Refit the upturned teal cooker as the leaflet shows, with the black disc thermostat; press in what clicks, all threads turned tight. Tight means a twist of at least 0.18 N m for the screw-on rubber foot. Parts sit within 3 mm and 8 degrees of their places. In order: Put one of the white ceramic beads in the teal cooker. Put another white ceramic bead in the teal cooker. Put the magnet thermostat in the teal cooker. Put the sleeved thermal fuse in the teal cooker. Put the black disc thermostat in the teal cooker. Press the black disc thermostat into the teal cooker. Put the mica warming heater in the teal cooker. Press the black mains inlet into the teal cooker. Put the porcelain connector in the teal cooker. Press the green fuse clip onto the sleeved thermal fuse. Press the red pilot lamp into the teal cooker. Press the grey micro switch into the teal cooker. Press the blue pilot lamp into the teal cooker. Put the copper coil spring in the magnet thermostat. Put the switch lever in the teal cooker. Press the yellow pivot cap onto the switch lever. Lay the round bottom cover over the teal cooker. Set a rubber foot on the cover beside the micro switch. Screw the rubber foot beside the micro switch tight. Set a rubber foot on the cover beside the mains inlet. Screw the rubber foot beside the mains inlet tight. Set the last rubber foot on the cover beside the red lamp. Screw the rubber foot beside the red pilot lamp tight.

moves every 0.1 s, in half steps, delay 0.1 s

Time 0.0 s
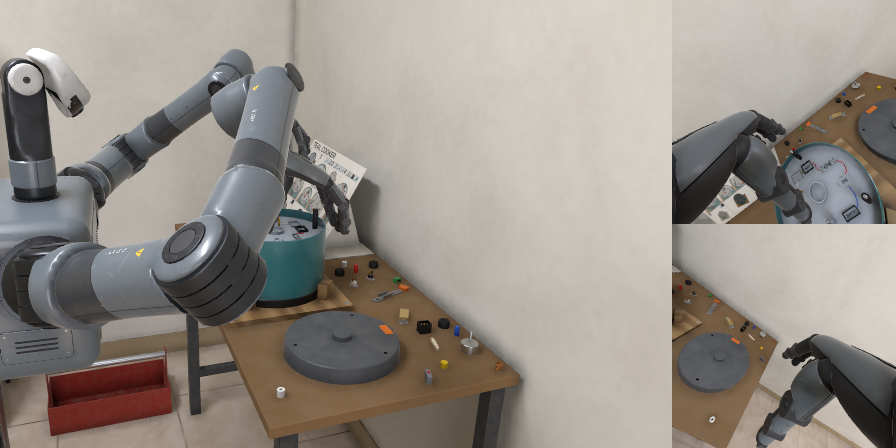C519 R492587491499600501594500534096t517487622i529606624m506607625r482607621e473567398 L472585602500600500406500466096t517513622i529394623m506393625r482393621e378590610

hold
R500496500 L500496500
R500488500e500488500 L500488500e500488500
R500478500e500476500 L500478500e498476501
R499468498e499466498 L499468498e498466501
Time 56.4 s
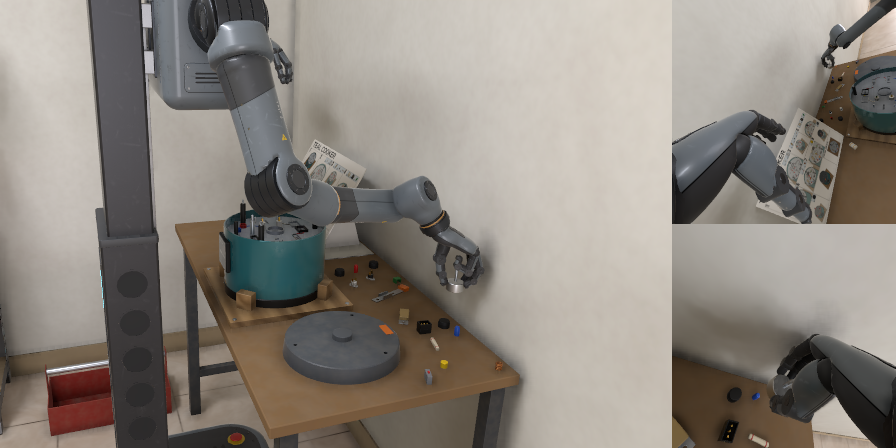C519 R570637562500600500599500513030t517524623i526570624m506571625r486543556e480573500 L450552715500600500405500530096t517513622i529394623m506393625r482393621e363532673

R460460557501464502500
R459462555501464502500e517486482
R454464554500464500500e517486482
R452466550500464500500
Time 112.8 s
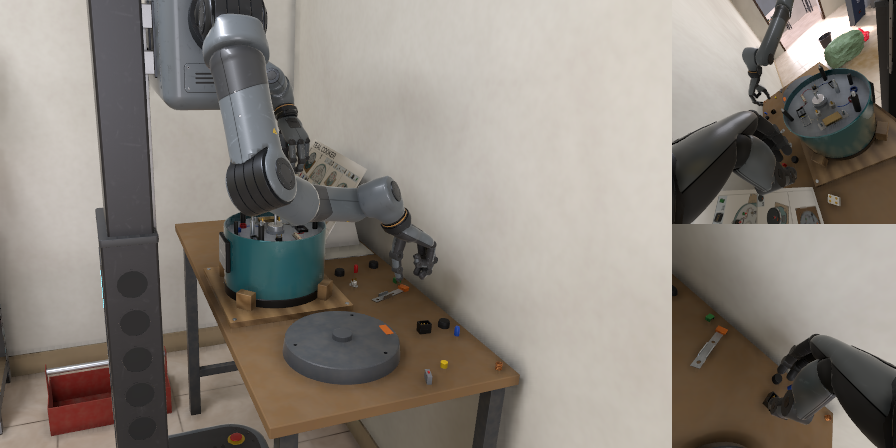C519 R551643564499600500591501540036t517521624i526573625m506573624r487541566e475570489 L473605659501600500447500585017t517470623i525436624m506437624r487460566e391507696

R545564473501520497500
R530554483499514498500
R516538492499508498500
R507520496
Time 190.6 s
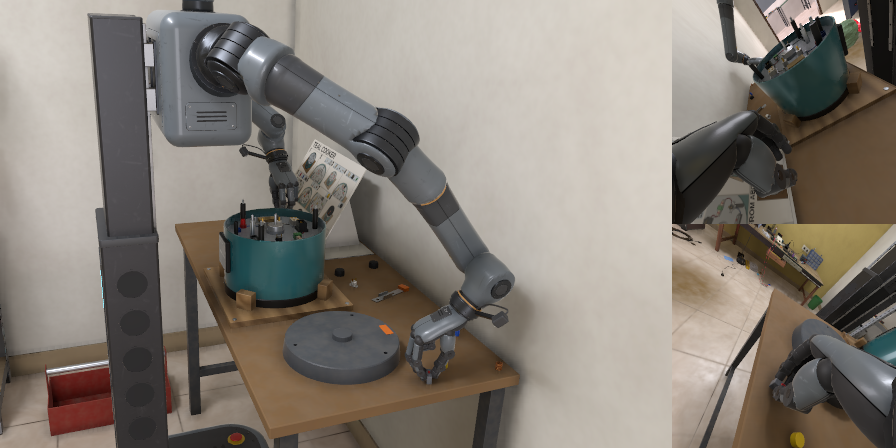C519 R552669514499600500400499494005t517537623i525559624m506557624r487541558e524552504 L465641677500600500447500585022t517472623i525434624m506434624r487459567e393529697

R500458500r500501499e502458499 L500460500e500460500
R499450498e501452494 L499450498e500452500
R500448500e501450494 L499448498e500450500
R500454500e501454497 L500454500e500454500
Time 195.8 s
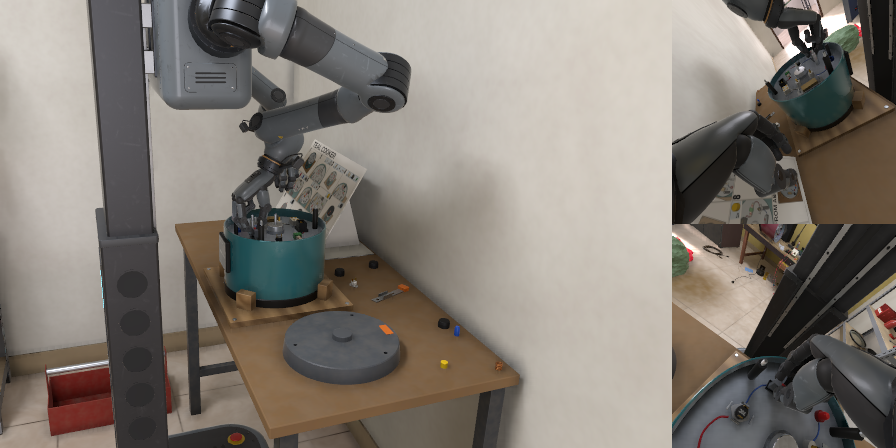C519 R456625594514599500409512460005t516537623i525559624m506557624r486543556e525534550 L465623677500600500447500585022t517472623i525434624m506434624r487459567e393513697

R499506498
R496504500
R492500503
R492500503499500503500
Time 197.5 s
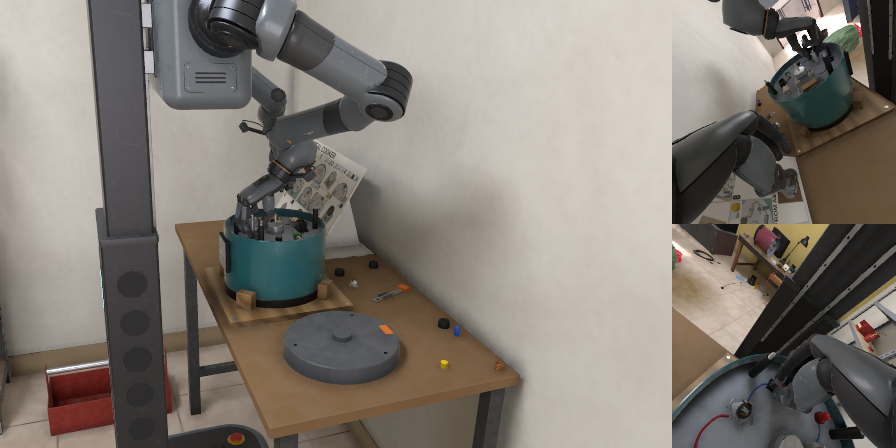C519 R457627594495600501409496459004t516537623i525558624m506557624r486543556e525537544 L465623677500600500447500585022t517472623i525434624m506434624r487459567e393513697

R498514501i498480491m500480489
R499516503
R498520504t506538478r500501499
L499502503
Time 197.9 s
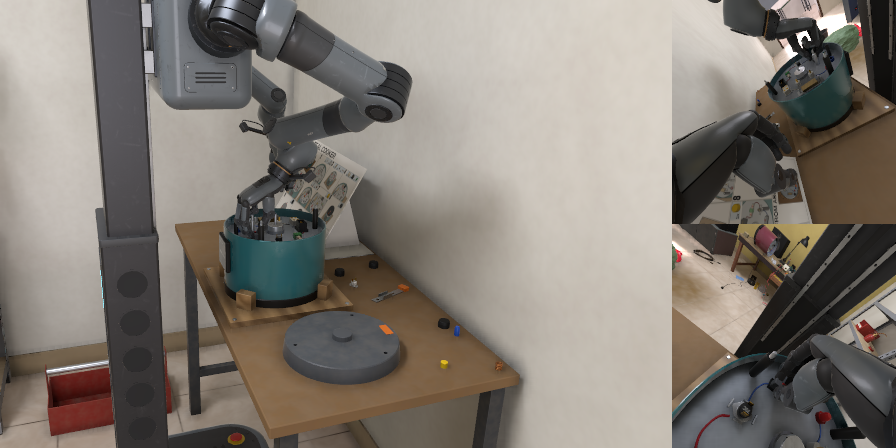C519 R457628594495600501409496459003t516537623i524558624m506556623r486543557e525538544 L465623677500600500447500585022t517472623i525434624m506434624r487459567e393513697

hold
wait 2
R499514503
R499508503
R501502502
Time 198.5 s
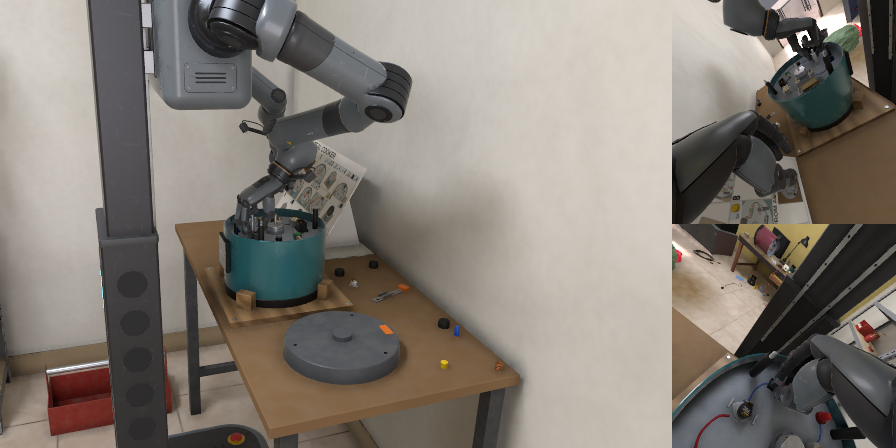C519 R457628594495600501409496459003t516538623i524558624m506557624r486543556e525538544 L465623677500600500447500585022t517472623i525434624m506434624r487459567e393513697

R501498502e504492502
R500498500
R500498500
hold
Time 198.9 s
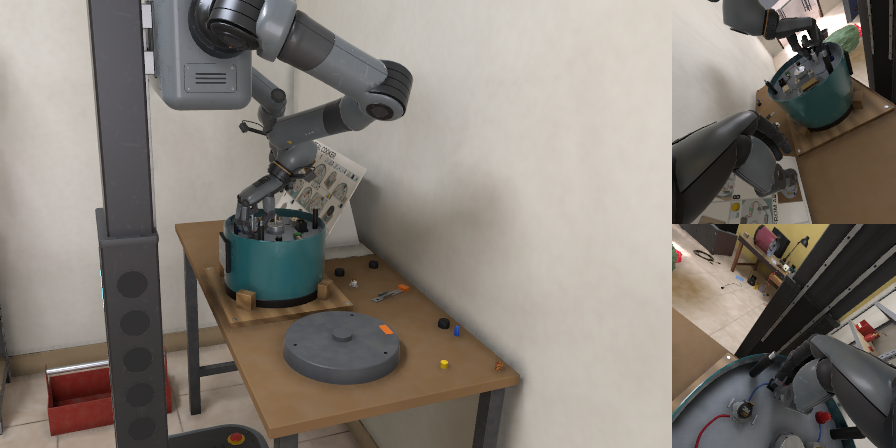C519 R457627594495600501409496459003t516538623i524558624m506557624r486543556e525537544 L465623677500600500447500585022t517472623i525434624m506434624r487459567e393513697

hold
R501496502
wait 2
Rt503521492i499490496m500489495
Rt500499500i500499500m500499500
R500496500i500501500m500501500
Rt500499500i500501500m500501500
Rt500499499i500502499m500502499
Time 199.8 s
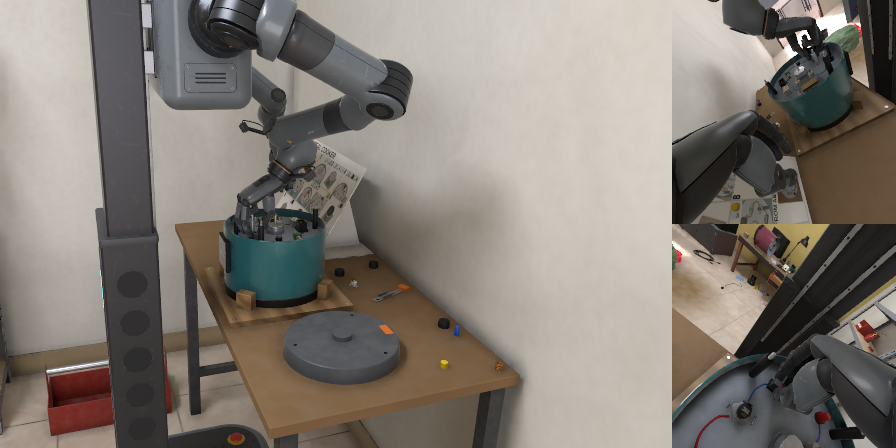C519 R457627594495600501409496459008t516535623i525560625m506559625r486543556e526537544 L465623677500600500447500585022t517472623i525434624m506434624r487459567e393513697

hold
R500490500i500501500
R500476500
R500460500t501498501i500502501r501497511
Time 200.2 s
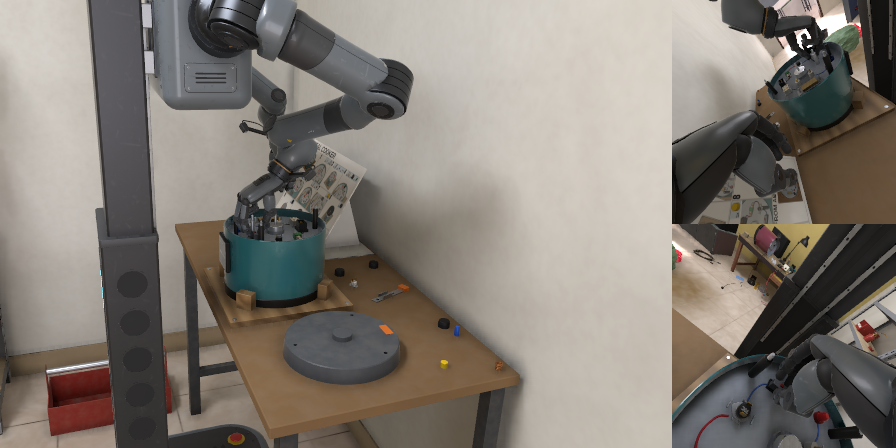C519 R457625594495600501409496459010t516534622i525562624m506560624r486543556e526535544 L465623677500600500447500585022t517472623i525434624m506434624r487459567e393513697

R497444499501500497500t501507498i500497499m500496498r500497509
R497440499t500499501i500499500m500501500r500498508
R499450498500500496500t501504499i500497499m500498499r500500502
R500468500t501510497i500494498m500495498r500501498
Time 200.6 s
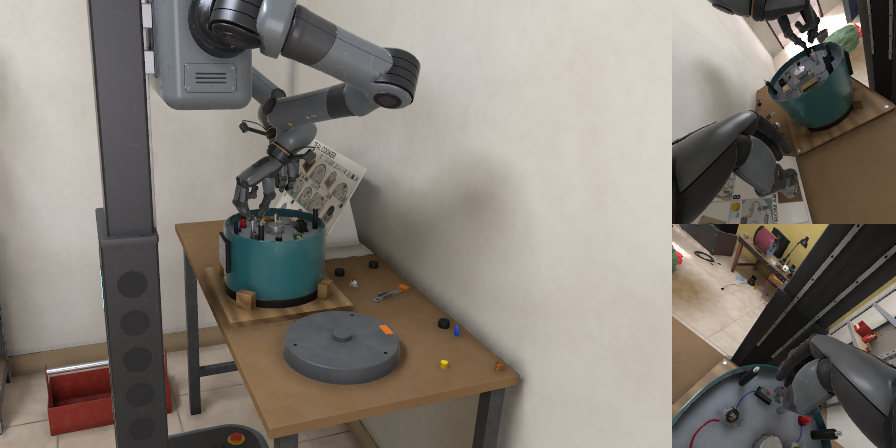C519 R457613594497600502409498459008t517536622i525561624m506559623r487540566e529529543 L465623677500600500447500585022t517472623i525434624m506434624r487459567e393513697

R500488500t500497501i500501501m500502501r500500501
hold
hold
Ri500501500
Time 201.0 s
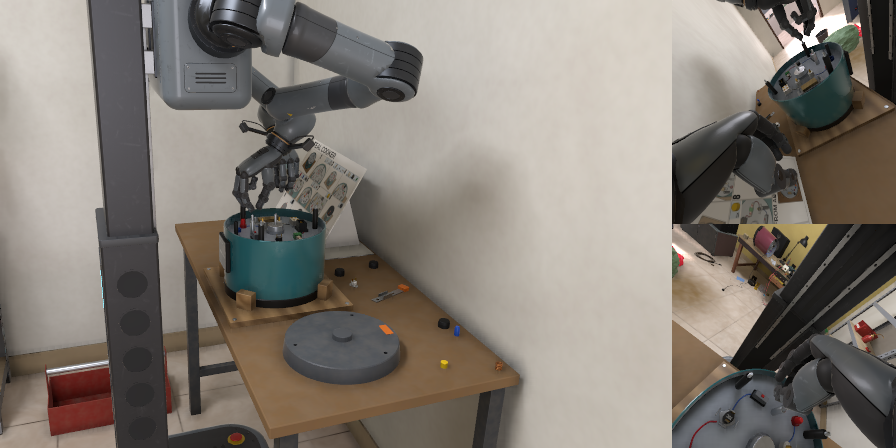C519 R457611594498600502409499459009t517535623i525561625m506560624r487540567e529528543 L465623677500600500447500585022t517472623i525434624m506434624r487459567e393513697

Rt500497501i500502501
Rt499488502i501513502m500494496
Rt500473502i503529502m500482477
Rt500463499i503537499m500483461
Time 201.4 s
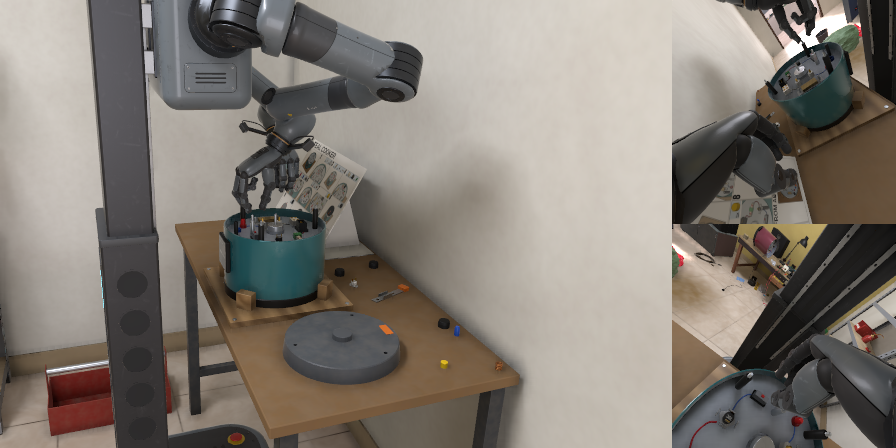C519 R457611594498600501409499459026t516521625i526576627m506552616r487540567e529528543 L465623677500600500447500585022t517472623i525434624m506434624r487459567e393513697

Rt501466496i503530496m500492461
Rm500499478
Rm500500492
Rm500501496
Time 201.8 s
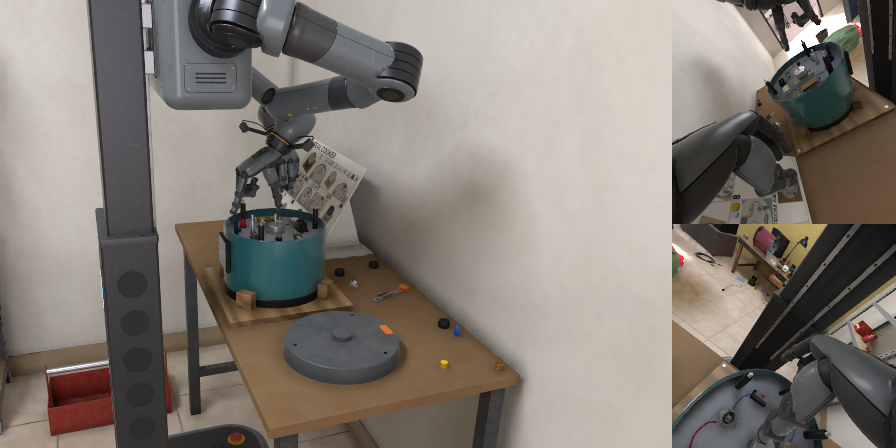C519 R457611594498600501409499459068t517488622i529602625m506543578r487540567e529528543 L465623677500600500447500585022t517472623i525434624m506434624r487459567e393513697

Rm500501497
hold
hold
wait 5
R508498497500508500500t500511502i500498500
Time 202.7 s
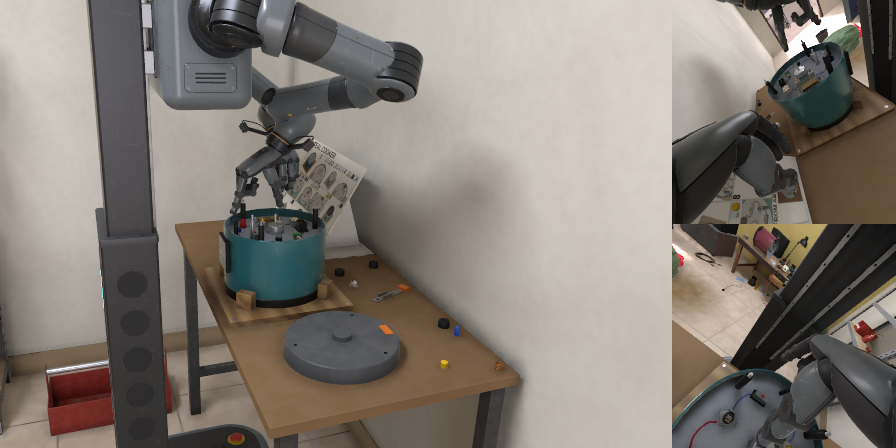C519 R457611594498600501409499459069t517487621i529602625m506544575r487540567e529528543 L465623677500600500447500585022t517472623i525434624m506434624r487459567e393513697

R517498494500518500500t499517502i499493500
R525500491500526500500t499518502i499491500
R531500489500532500500t500514500i499492499e511486450
R533498488501534502500t500512500i499492499e510482446
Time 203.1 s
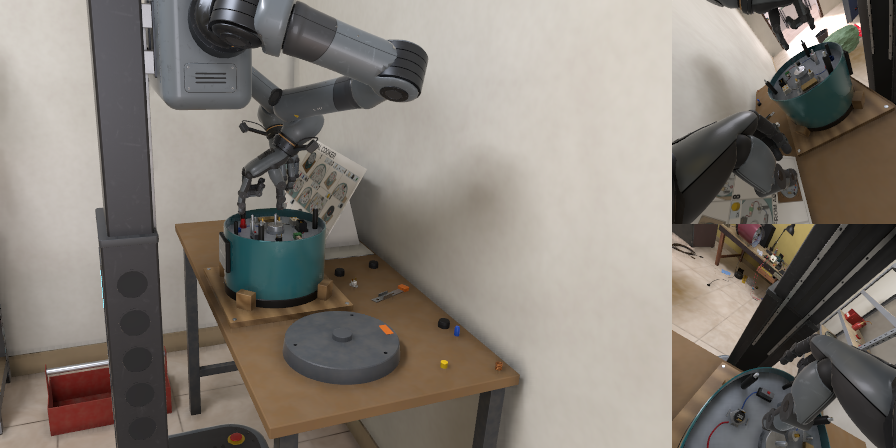C519 R462611592498600501403499477045t517506624i528591625m506544575r487540567e531526534 L465623677500600500447500585022t517472623i525434624m506434624r487459567e393513697

R536500489501536502500t500513500i499490500e507486441
R536500489500536500500t500512500i499489500
R536500489500536500500t500509500i499488500
R533502488500536500500t500507500i499488500
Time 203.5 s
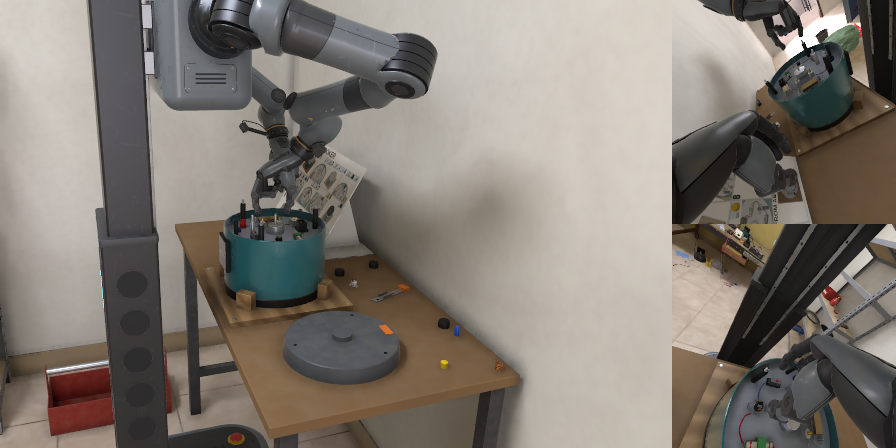C519 R470611590498600502400498505024t517520624i526578625m506544575r487540567e532523521 L465623677500600500447500585022t517472623i525434624m506434624r487459567e393513697

R534502490500536500500t500506500i499487500
R534504490500536500500t501500499i500495499
R536504489500536500500t502516496i499483495m500500498r500500498
R536504489500534500500t500503500i500497500m500500499r500501500
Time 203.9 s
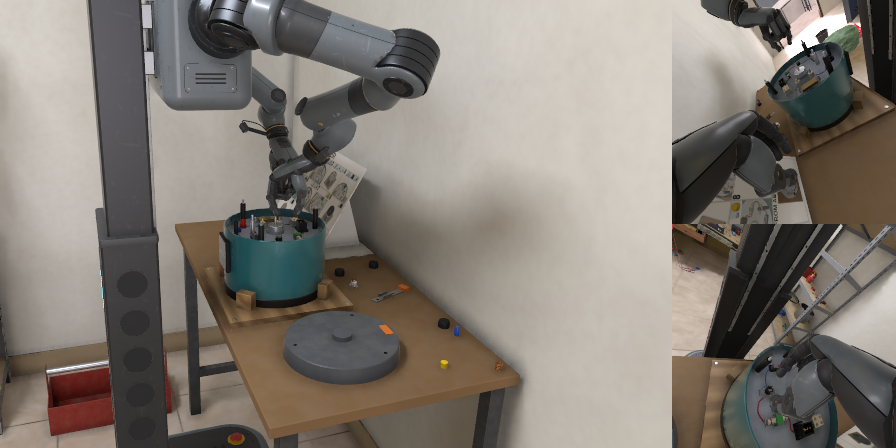C519 R477611588499600501404498529014t517525623i525567625m506544575r487540567e531522512 L465623677500600500447500585022t517472623i525434624m506434624r487459567e393513697

R533506488500534500500m500500501
R533506488500536500500t500504499i500496499m500499500r500501500
R536506489500536500500t502522492i498478490m500500497r500500497
R536506489500536500500t499498501i500503501m500501500r500499500
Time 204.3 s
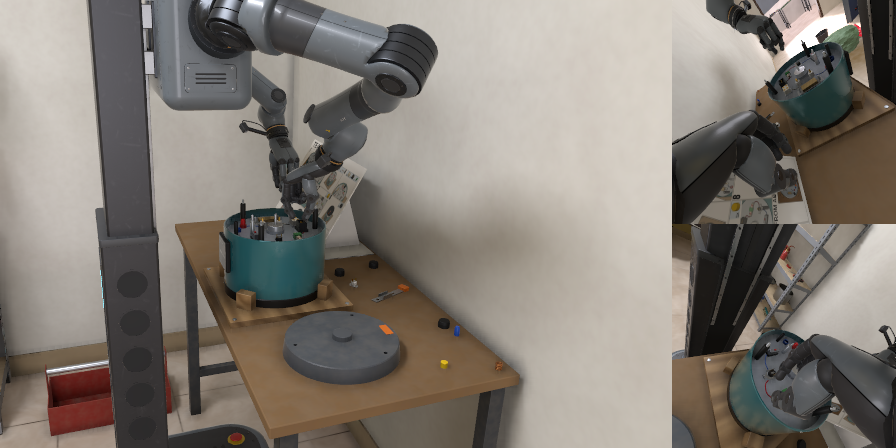C519 R486613585499600501418498557000t518538621i524553621m506543574r487541566e527520499 L465623677500600500447500585022t517472623i525434624m506434624r487459567e393513697

R536508489500536500500m500500501
R536508489500536500500m500500502
R536508489500536500500
R533508488500534500500
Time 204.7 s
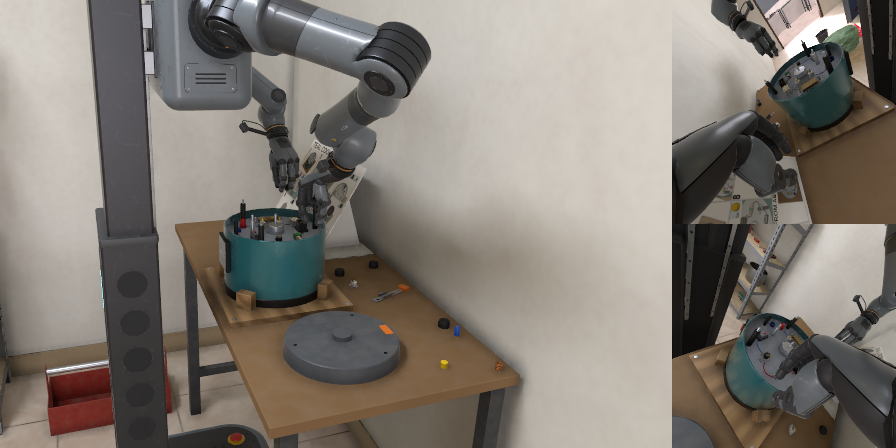C519 R493614582498600501434498575008t516529624i525564625m506544575r487540566e524520492 L465623677500600500447500585022t517472623i525434624m506434624r487459567e393513697

R536508489500536500500
R534508490500536500500t501500500
R534510490500536500500
R536510489502536499500
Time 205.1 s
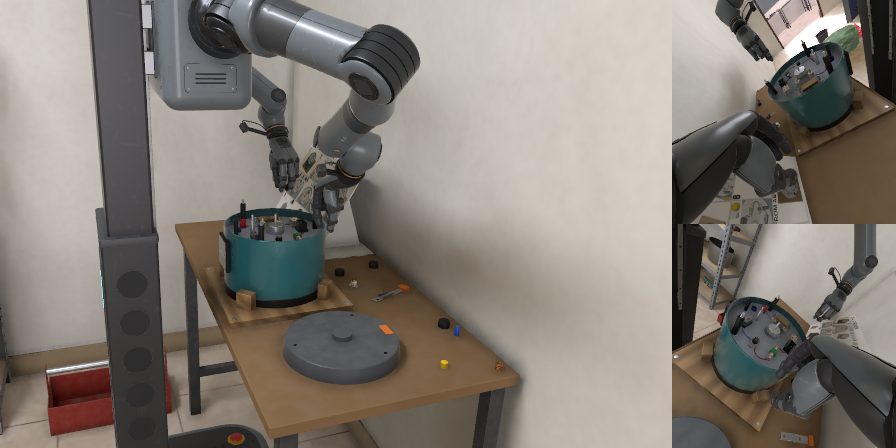C519 R501616580498600501460499592009t517529624i525564625m506544575r487540566e517522483 L465623677500600500447500585022t517472623i525434624m506434624r487459567e393513697

R534510490502536499500
R534510490500536500500
R534510490500536500500
R536510489500536500500
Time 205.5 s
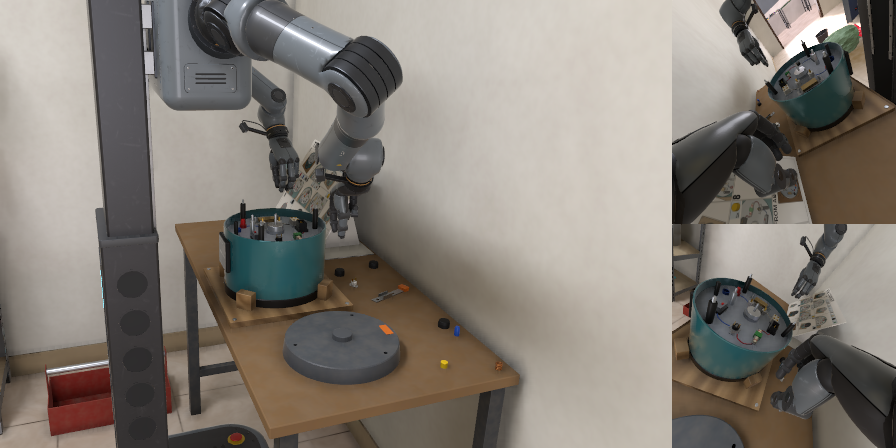C519 R509619577498600501487499599009t517529624i525564625m506544575r487540566e510526477 L465623677500600500447500585022t517472623i525434624m506434624r487459567e393513697

R534512490500534500500
R534512490500534500500
R534512490500536500500
R534512490499536498500
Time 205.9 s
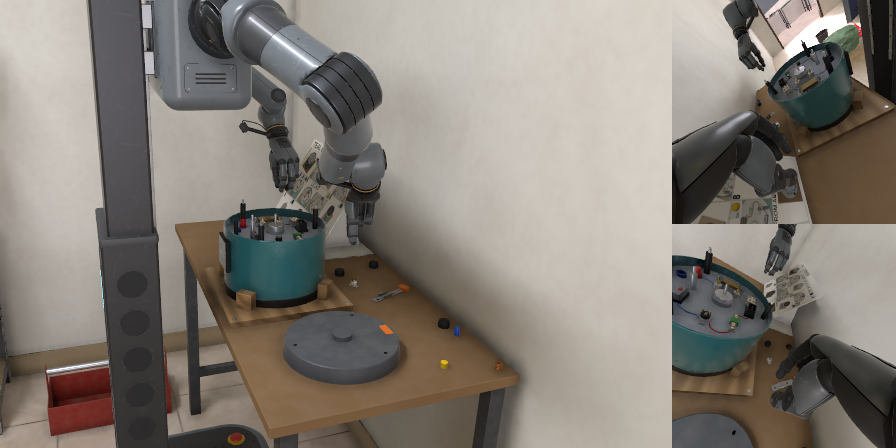C519 R517621575498600501514499599009t517529624i525564625m506544575r487540566e503532473 L465623677500600500447500585022t517472623i525434624m506434624r487459567e393513697

R534512490499536498500
R534512490502536499500
R534514490502536499500
R534514490500536500500
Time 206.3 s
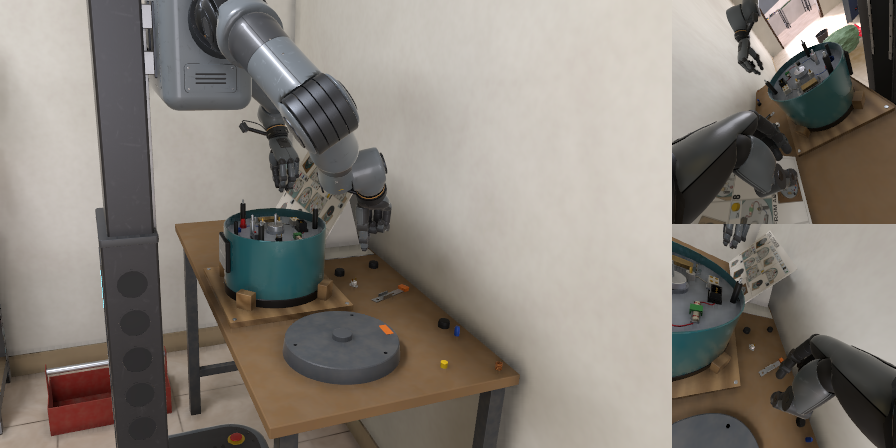C519 R525624572499600502541499591009t517529624i525564625m506544575r487540566e495540471 L465623677500600500447500585022t517472623i525434624m506434624r487459567e393513697

R537514490500536500500
R535514492499536498500e478532507
R534514490499536498500e478532510
R534514490500534500500
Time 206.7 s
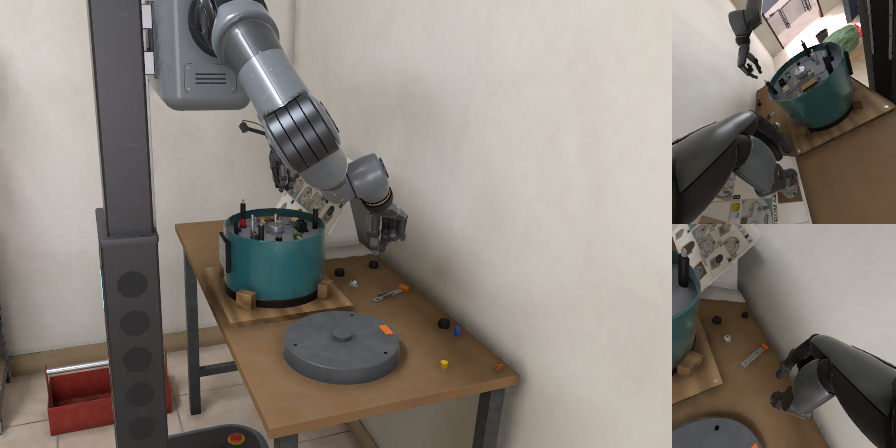C519 R533627570499600501565500576009t517529624i525564625m506544575r487540566e490547472 L465623677500600500447500585022t517472623i525434624m506434624r487459567e393513697

R534516490500536500500
R537516490499536498500
R535516492499534498500
R535516492500536500500
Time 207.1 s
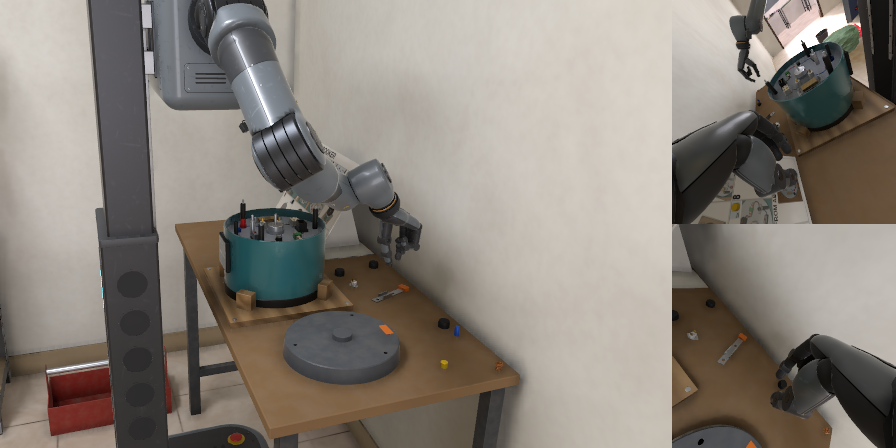C519 R541631567499600501583500556009t517529624i525564625m506544575r487540566e485555476 L465623677500600500447500585022t517472623i525434624m506434624r487459567e393513697

R534516490500536500500
R535516492500536500500
R535518492499534498500
R535520492499534498500
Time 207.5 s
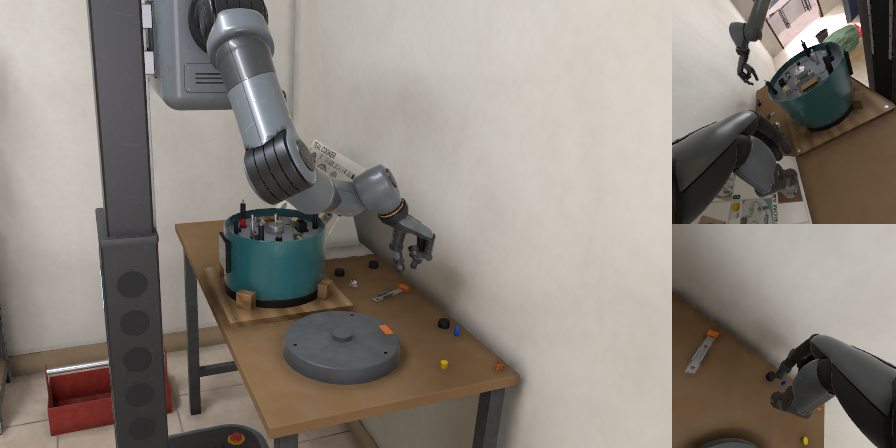C519 R549635565499600501595501531009t517529624i525564625m506544575r487540566e482562482 L465623677500600500447500585022t517472623i525434624m506434624r487459567e393513697

R537518490500536500500
R537518490500536500500e502524537
R537520490499536498500e506522539
R537522490499536498500
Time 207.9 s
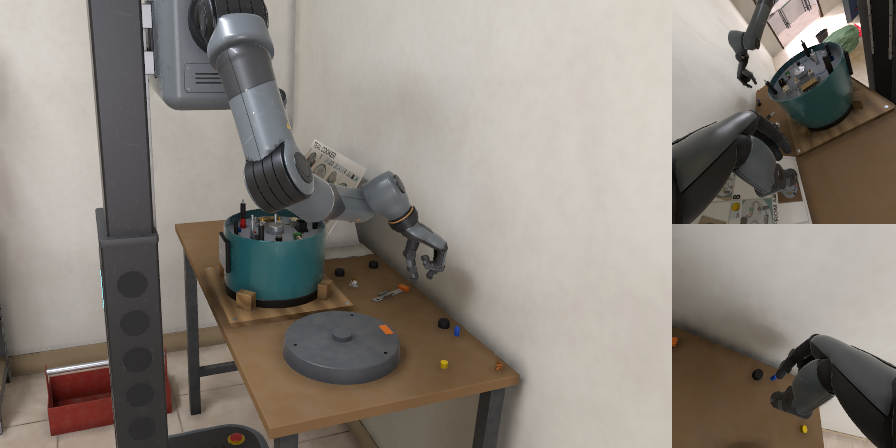C519 R557640562499600501600501504009t517529624i525564625m506544575r487540566e482568490 L465623677500600500447500585022t517472623i525434624m506434624r487459567e393513697

R537524490500536500500
R537524490500536500500
R534526490500534500500
R536528489499536498500
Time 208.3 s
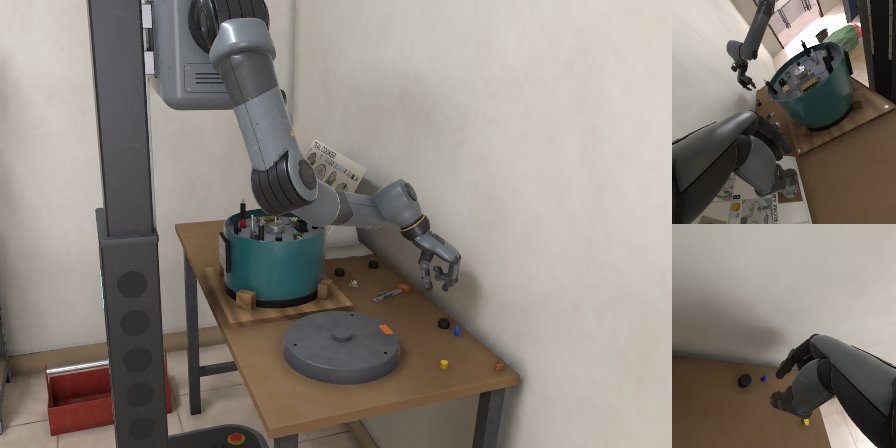C519 R564645560499600501598501480009t517529624i525564625m506544575r487540566e483571498 L465623677500600500447500585022t517472623i525434624m506434624r487459567e393513697

R537530490497536499500
R535532492498534501500
R532532491500530500500
R525534491499524498500
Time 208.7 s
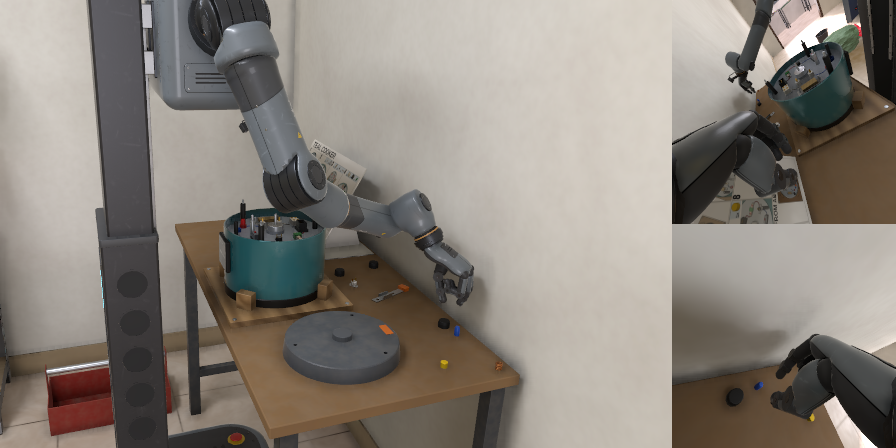C519 R572653557499600501588502452009t517529624i525564625m506544575r487540566e488574513 L465623677500600500447500585022t517472623i525434624m506434624r487459567e393513697

R519530492499518498500
R509518496500510500500
hold
hold
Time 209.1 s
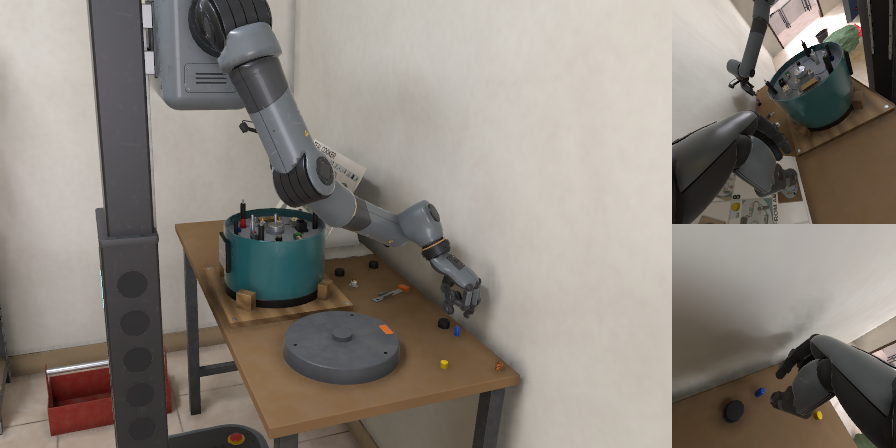C519 R574658556499600501583501444009t517529624i525564625m506544575r487540566e490574518 L465623677500600500447500585022t517472623i525434624m506434624r487459567e393513697

hold
R502512503501500497500
R506526506
R507534507
R506536506
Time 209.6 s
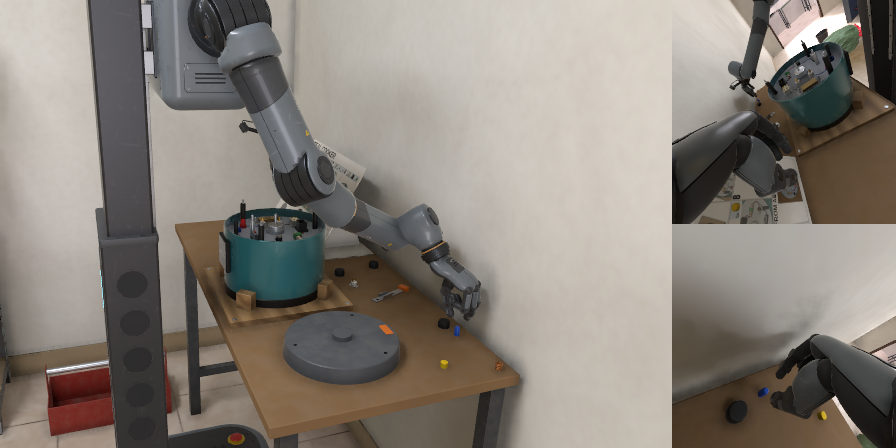C519 R575661557500600501583500444009t517529624i525564625m506544575r487540566e491574522 L465623677500600500447500585022t517472623i525434624m506434624r487459567e393513697

R502532503
R503524501
R500516500
R499508498
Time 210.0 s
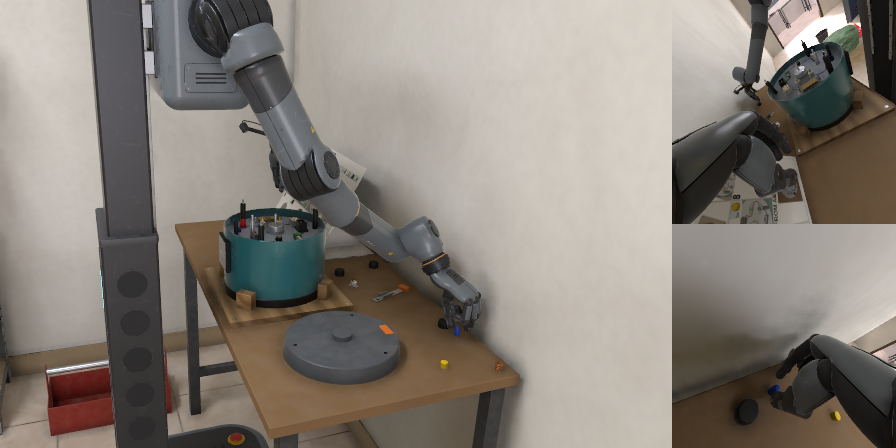C519 R576668558500600501583501444009t517529624i525564625m506544575r487540566e493573526 L465623677500600500447500585022t517472623i525434624m506434624r487459567e393513697

R500504500
hold
hold
Rt500503500i500496500
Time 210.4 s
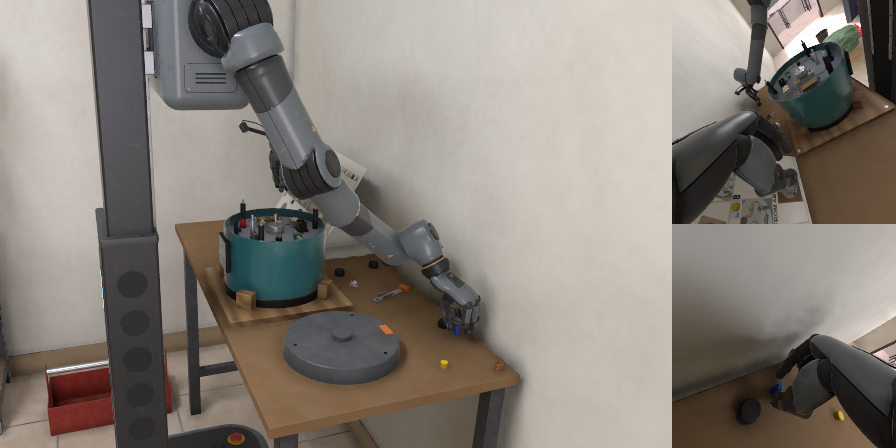C519 R576669558500600501583500445009t517529624i525564625m506544575r487540566e493573527 L465623677500600500447500585022t517472623i525434624m506434624r487459567e393513697

Rt500506500i500494500
Ri500494500
Rt500505500i500494500
Rt500505500i500494500
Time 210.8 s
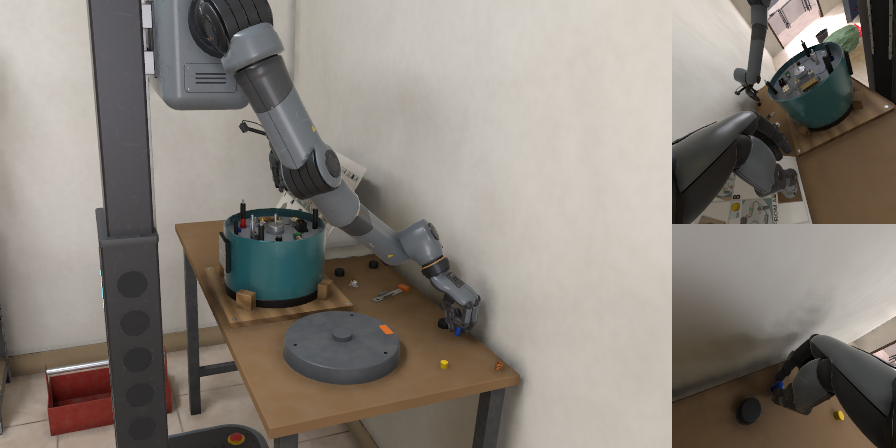C519 R575669558500600501583501444001t517534624i525559626m506544575r487540566e493573527 L465623677500600500447500585022t517472623i525434624m506434624r487459567e393513697

Rt500504499i499495498
Rt501511496i499489495m500500497r500501498
Rt503517493i499484492r500500497
Rm500500497r500500497
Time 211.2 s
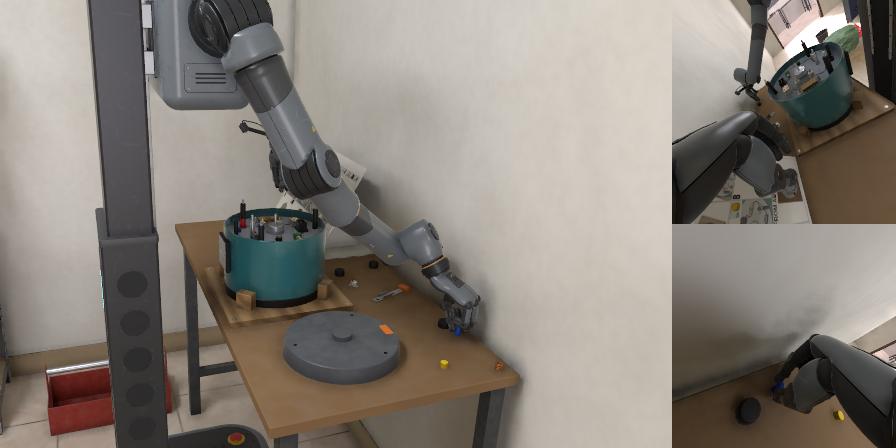C519 R575669558500600501583501444000t515535623i524556625m506544572r487541565e493573527 L465623677500600500447500585022t517472623i525434624m506434624r487459567e393513697

Rt504517494i499484493m500500497r500500497
Rm500500497r500500497
Rm500500497r500500497
Rm500500497r500500497
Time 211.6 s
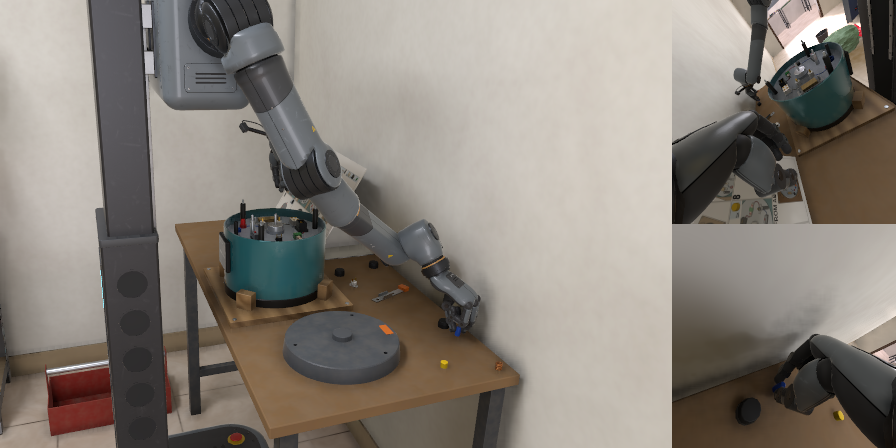C519 R575669558500600501583501444000t515536623i524556624m506544569r487540561e493573527 L465623677500600500447500585022t517472623i525434624m506434624r487459567e393513697

R500496500
R498474501t506517494m500500497r500501498e498500475
R496452500500498500500
R485436503500488500500
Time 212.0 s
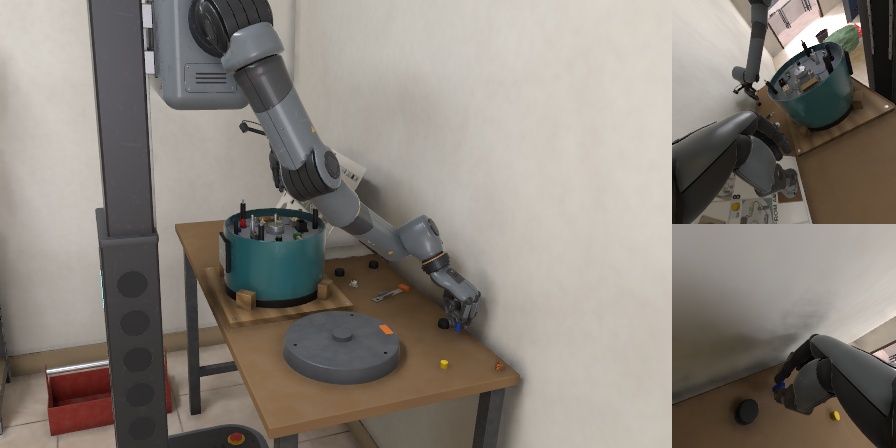C519 R575663558500600501584500445000t515536623i524556624m506544565r487541558e492573522 L465623677500600500447500585022t517472623i525434624m506434624r487459567e393513697

R474430507500478500500m500501498r500501498
R464438511498470501500
R460452512498464501500
R461464513500462500500
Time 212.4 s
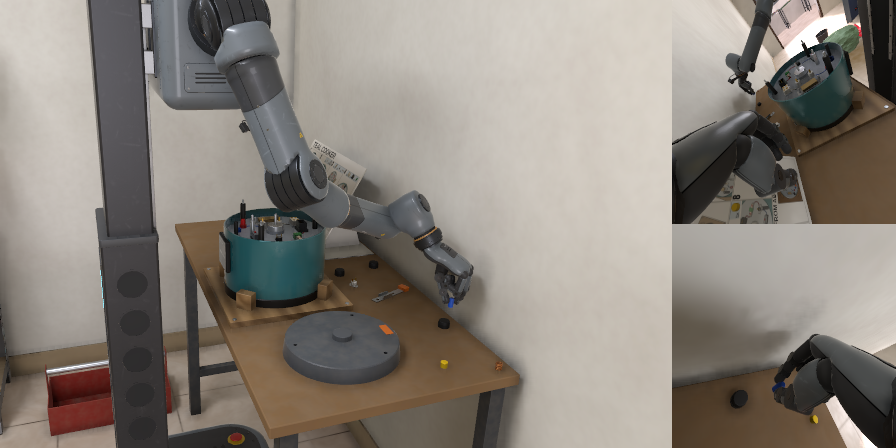C519 R569649560500600500593500464000t515536623i524556624m506545564r487542556e486574508 L465623677500600500447500585022t517472623i525434624m506434624r487459567e393513697

R461470513501464502500e487488444
R458472513501464502500
R460472512500464500500
R459474514500462500500
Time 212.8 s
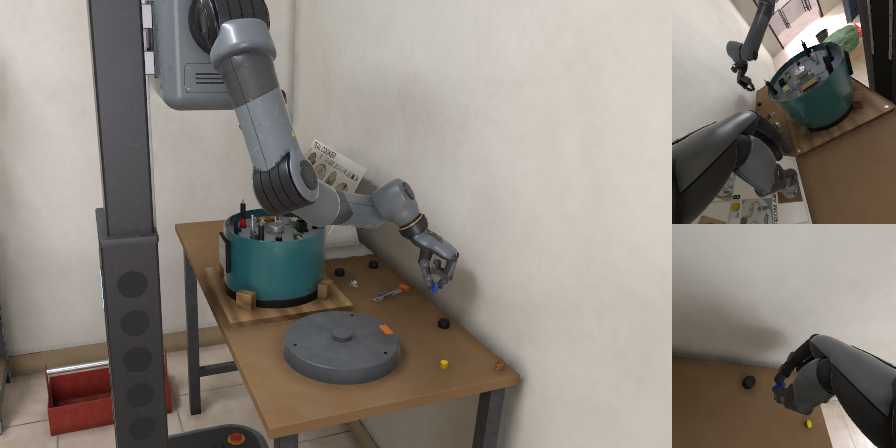C519 R560642564500600501600500492000t515536623i524556624m506545564r487542556e483571497 L465623677500600500447500585022t517472623i525434624m506434624r487459567e393513697

R461476513501462502500
R461478513501464502500
R460478512500464500500
R463478512500464500500t507517494r500501500
